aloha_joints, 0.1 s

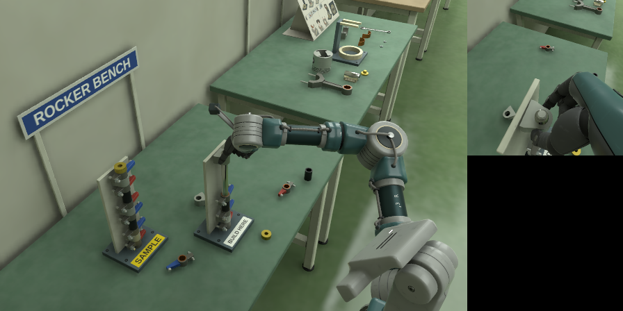R joints 136 57 -122 95 74 -90 129, 599 -370 1043, 48 13 -87, 5 -99 -11, 16, tips 15 25 124, 15 68 125, 6 45 62, -10 43 56, -22 41 51. Torso joints 543. Base. Camera 95 457 1825, 39 -68 -63, -87 -50 0
[2.370, 0.996, -2.131, 1.660, 1.284, -1.566, 2.244, 0.16, 0.015, 0.025, 0.124, 0.015, 0.068, 0.125, 0.006, 0.045, 0.062, -0.010, 0.043, 0.056, -0.022, 0.041, 0.051, 0.543, 0.000, 0.000, 0.000]

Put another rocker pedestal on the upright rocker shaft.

[2.375, 1.068, -2.148, 1.779, 1.171, -1.500, 2.387, 0.01, 0.015, 0.042, 0.120, 0.018, 0.051, 0.120, 0.006, 0.045, 0.062, -0.010, 0.043, 0.056, -0.021, 0.041, 0.052, 0.543, 0.000, 0.000, 0.000]
